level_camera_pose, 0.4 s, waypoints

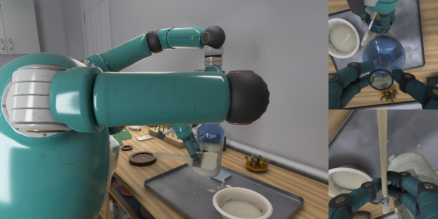R 93 301 677, 39 92 7, 1 -8 100, 1, tips 0 -8 145, 12 11 146, -12 10 146. L 154 168 741, 0 100 -1, -40 0 92, 26, tips 0 21 145, 12 -21 146, -12 -22 146. Base. Camera 447, -1 21 98, 100 3 0
R523575419539592507501492600001t500500500i500500500m500500500 L538542435500600499460500592026t500500500i500500500m500500500 B500500500

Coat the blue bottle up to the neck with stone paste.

R532569402491599512502488599000t500530481i500476487m500479490 L538542435499600500535500594011t500470485i500524489m500524491
